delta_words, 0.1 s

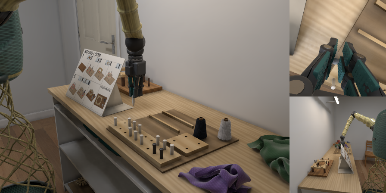R -45 393 1196, -1 100 0, 71 0 -70, 13. Base. Camera 521, 0 33 95, 100 1 0

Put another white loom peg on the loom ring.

R right 11 up 9 away 51 tipaway 1 ccw 7 close 6 B500500500
